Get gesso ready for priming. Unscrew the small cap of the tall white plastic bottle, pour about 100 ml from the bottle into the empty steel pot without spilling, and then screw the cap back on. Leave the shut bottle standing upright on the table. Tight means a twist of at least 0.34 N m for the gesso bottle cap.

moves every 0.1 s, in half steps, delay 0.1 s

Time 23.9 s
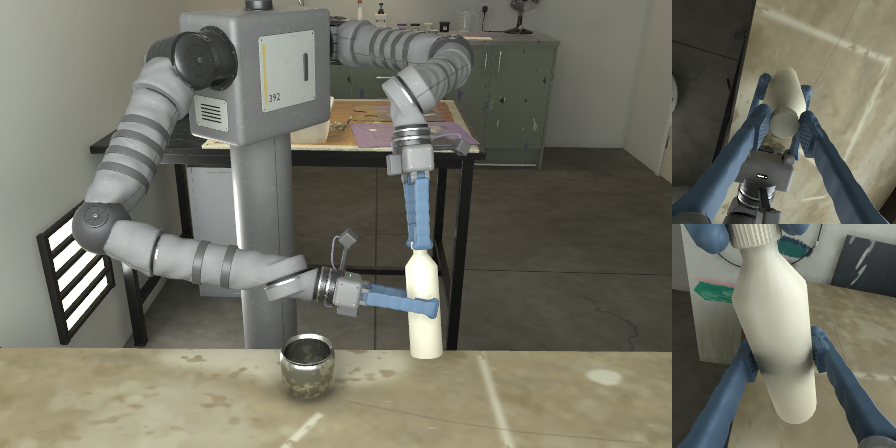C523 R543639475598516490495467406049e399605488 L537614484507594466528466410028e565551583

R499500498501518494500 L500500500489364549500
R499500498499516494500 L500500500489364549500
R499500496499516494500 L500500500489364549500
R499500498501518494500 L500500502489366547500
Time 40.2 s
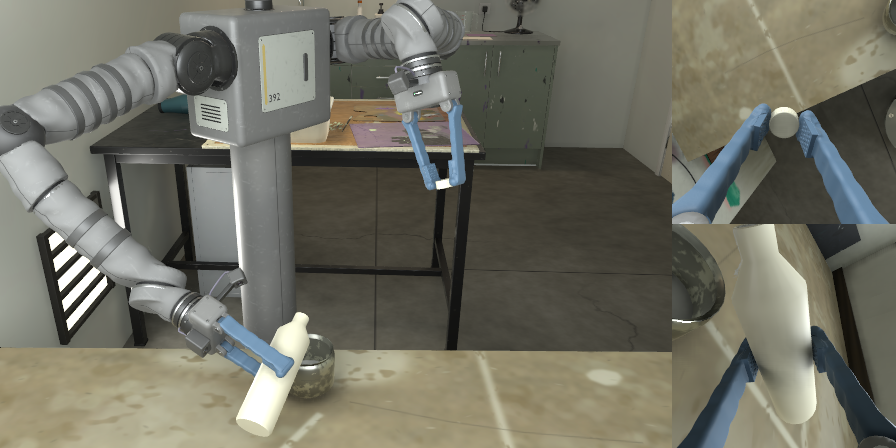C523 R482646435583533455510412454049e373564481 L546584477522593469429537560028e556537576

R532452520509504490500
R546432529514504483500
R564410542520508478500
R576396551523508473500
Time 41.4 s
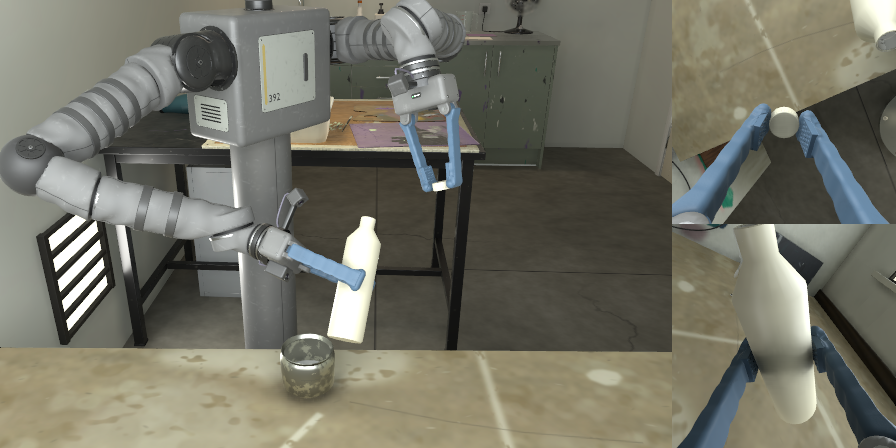C523 R517617457586514451468439427049e383585482 L544586479519593469425535557028e559540578

R601564567532512462500 L472544541495480521500
R597580566531512464500 L470542540495480521500
R589586560528510468500 L470540538495480519500
R576584551525508473500 L476536533496482518500
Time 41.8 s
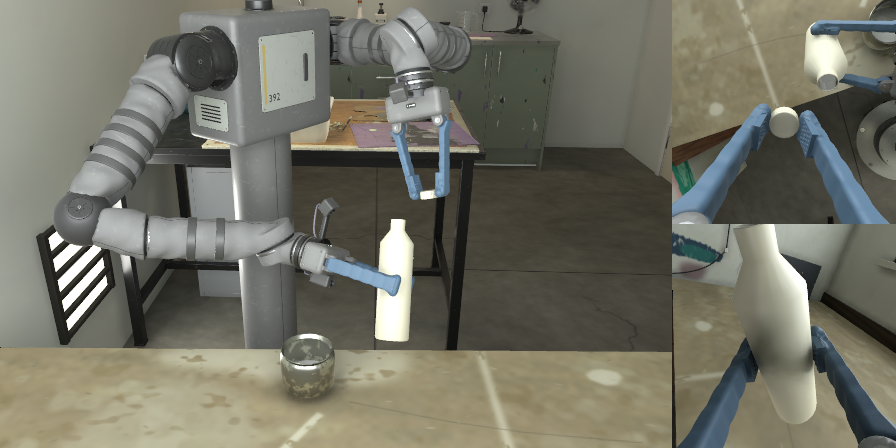C523 R533626466584505446452460421049e398611495 L539593485512594467417528548028e564547583

R556568540519506480500 L481528526497486514500
R539550528513504487500 L487520520497490512500
R523530516 L491512512
hold
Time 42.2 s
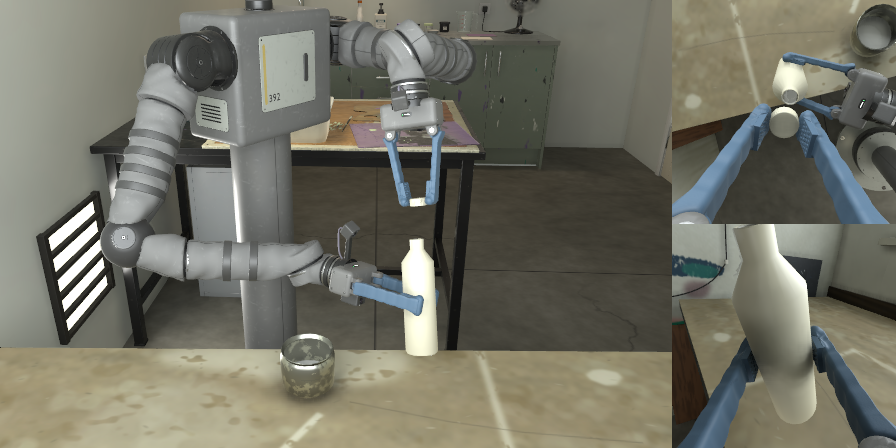C523 R542637472583501444446474420049e406622504 L536597489508594466411522541028e567552586

hold
R500500502
hold
hold
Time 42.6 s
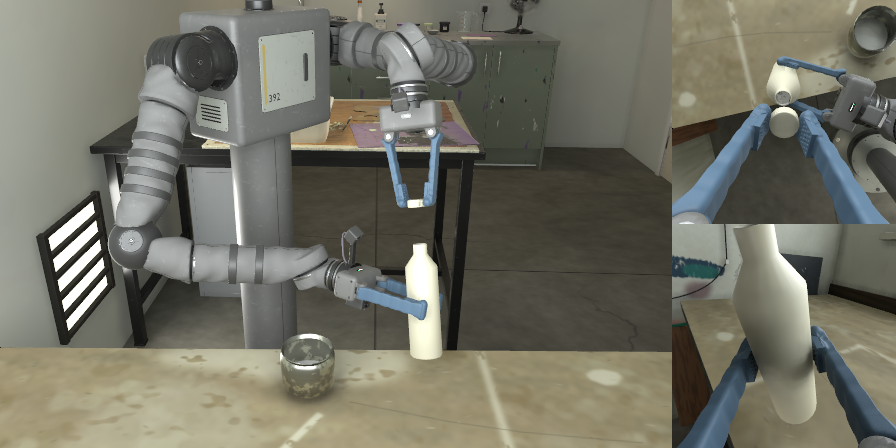C523 R543638473583501444446475420049e407622505 L536597490507594466411521540028e567553586

hold
hold
hold
hold
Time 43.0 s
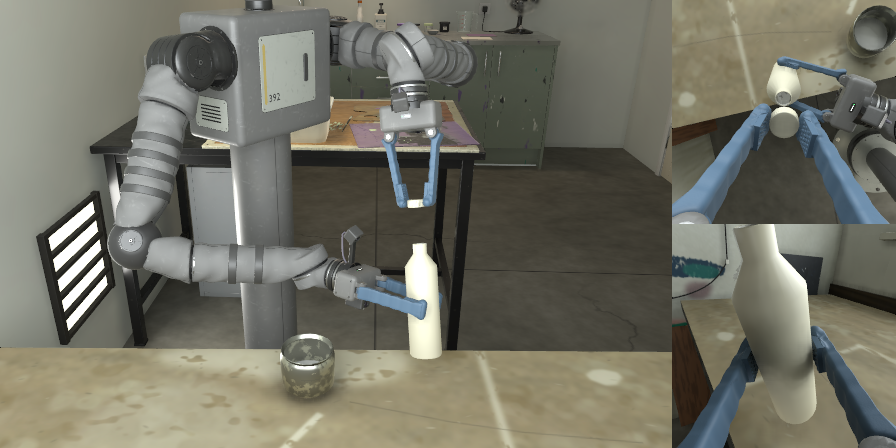C523 R543638473583501444446475420049e407622505 L536598490507594466411521540028e567553586

hold
hold
hold
hold
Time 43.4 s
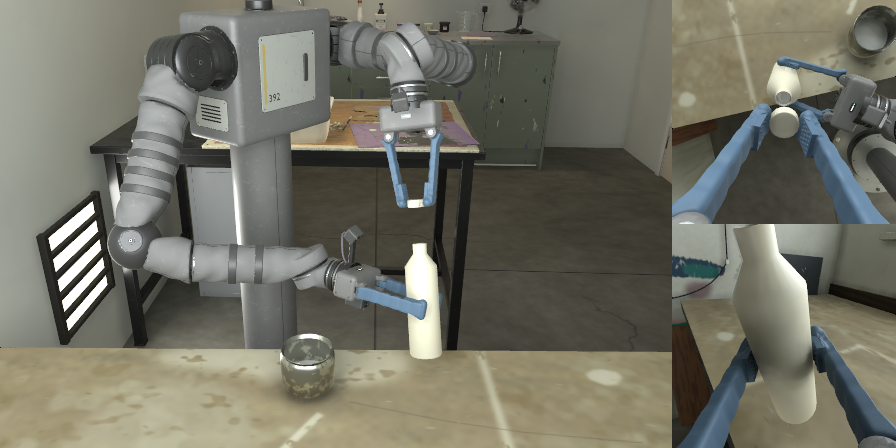C523 R543638473583501444446475420049e407622505 L536597490507594466411521540028e567553586

hold
hold
hold
hold
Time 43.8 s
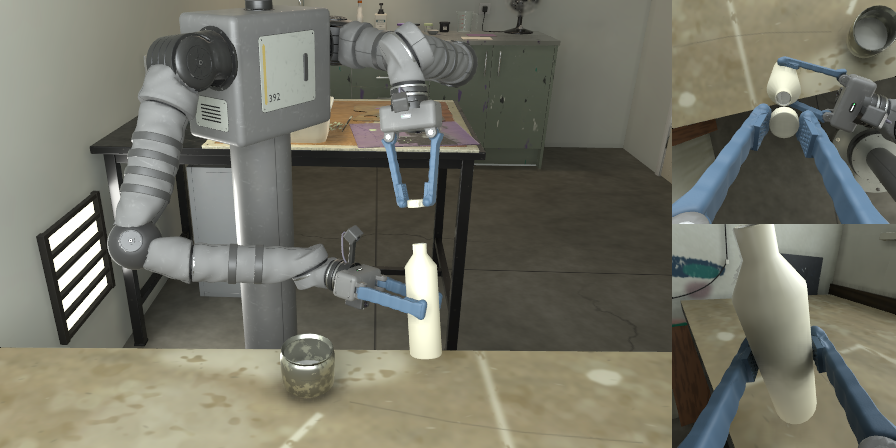C523 R543638473583501444446475420049e407622505 L536597490507594466411521540028e567553586

hold
hold
L501508496
L502520492
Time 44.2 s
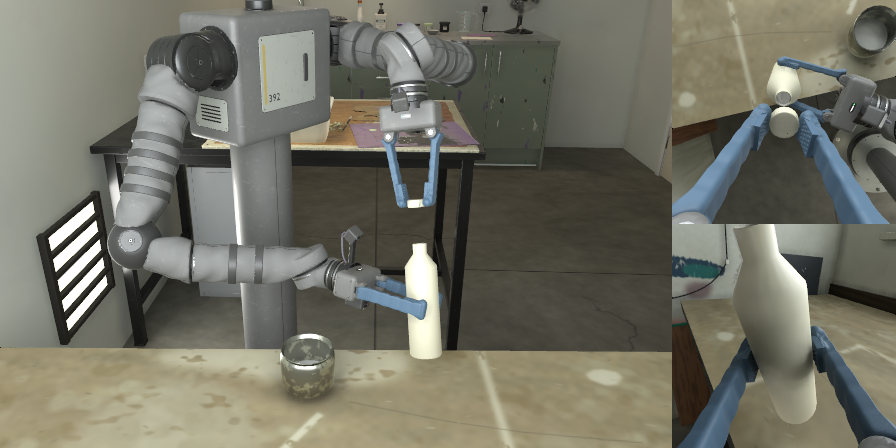C523 R543638473583501444446475420049e407622505 L536597490507594466411521540028e567553586

L504542484
L505558479
L506568477
L506566477
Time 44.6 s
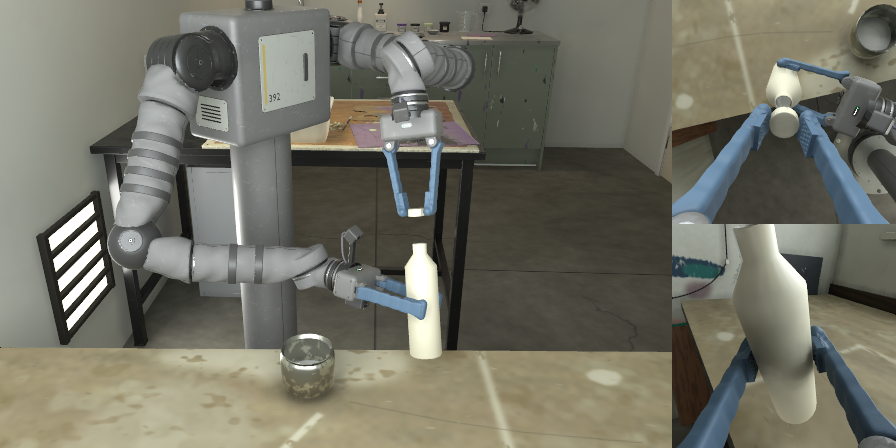C523 R543638473583501444446475420049e407622505 L537604488507594467411521540028e565557584

L505556481
L504542484
L502528490
L501518494
